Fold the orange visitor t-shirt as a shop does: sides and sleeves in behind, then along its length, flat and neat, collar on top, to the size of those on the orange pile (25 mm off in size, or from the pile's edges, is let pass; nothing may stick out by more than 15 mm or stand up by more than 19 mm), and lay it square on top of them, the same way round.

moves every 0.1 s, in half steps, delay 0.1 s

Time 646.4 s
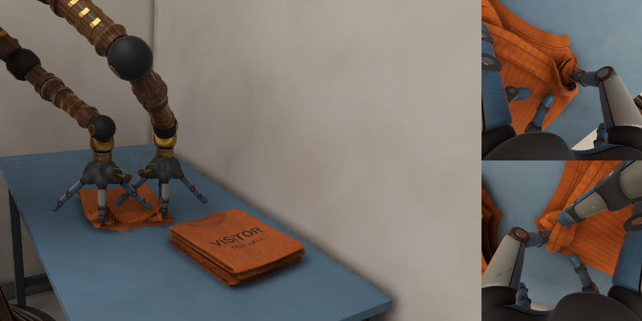C517 R444662627499600501477499597054t500463679i646500658m500537679r355500659e432530543 L399661605499600501524501403054t500537679i646500658m500463679r354500657e316554657

R502494490504504501500 L500496494504500501500
R502494490504502501500 L500496494504500501500
R502496490504502500500 L500494494504498500500
R502496490 L501494496504498500500
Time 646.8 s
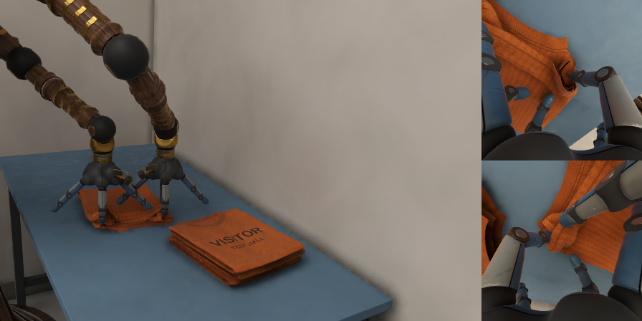C517 R445661625499600505480495598054t500463679i646500658m500537679r355500659e430529539 L399661603499600505525505403054t500537679i646500658m500463679r354500657e319553654

R502496490504502501500 L500496494
R502496490504502501500 L500496494504498501500
R502496490504502500500e503490493 L500496494
R501496492504502500500e510482497 L500494494504498500500
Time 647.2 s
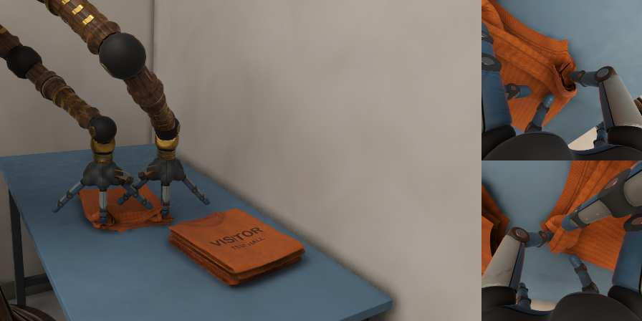C517 R446660623499600507481493598054t500463679i646500658m500537679r355500659e429528537 L400660602498600507526507404054t500537679i646500658m500463679r354500657e320551651

R500496496e508488501
L498498499
hold
hold
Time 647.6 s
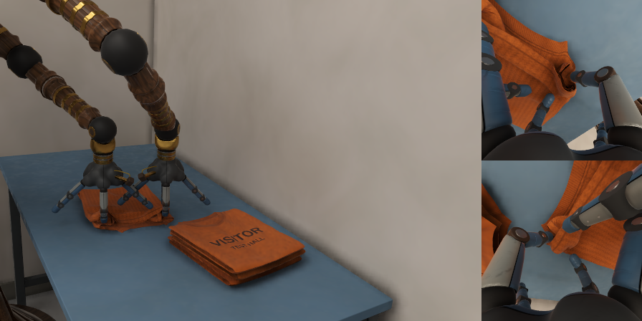C517 R446660622499600509482491598054t500463679i646500658m500537679r355500659e431526536 L400660602498600509527509404054t500537679i646500658m500463679r354500657e321551650

R500500500500496500500 L498500499500506500500
R501502503502490501500 L498502499500510500500
R500504504502488501500 L497504501502508501500
R501506503500492500500 L497506501502506501500
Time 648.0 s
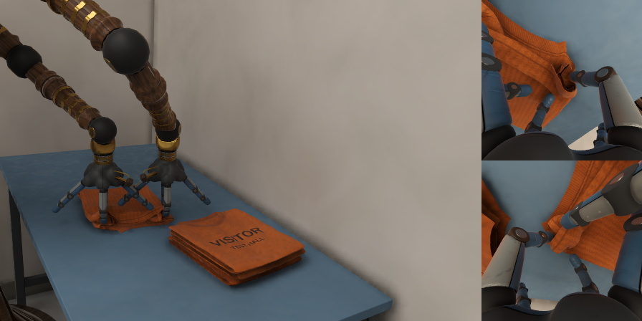C517 R447661623498600509477490597054t500463679i646500658m500537679r355500659e432525537 L401661602498600509523509403054t500537679i646500658m500463679r354500657e321551649

R499506502500494500500 L497506501500506500500
R497506503 L497506501
R497508501500498500500 L497508501500502500500
R498510499500498500500 L498510499500502500500
